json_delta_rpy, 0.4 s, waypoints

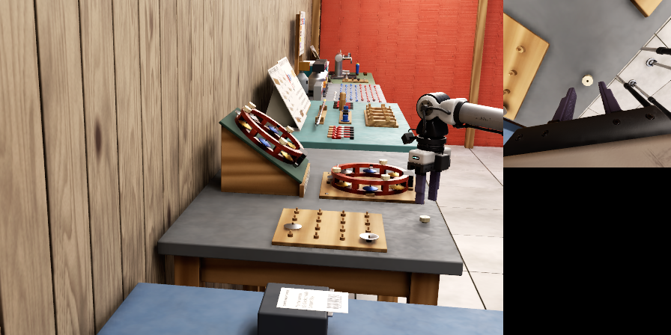R 540 136 65, 1 0 -100, -71 -70 0, 42. Base. Camera 844 1645 490, 8 -97 -23, -100 -9 1

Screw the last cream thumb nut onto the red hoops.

{"arm": {"position": {"x": -1.1, "y": 0.4, "z": -50.0}, "rotation": {"roll": 0.0, "pitch": 0.0, "yaw": 5.5}}, "base": {"forward": 0.1, "left": 0.0, "turn_left": 0.0}}
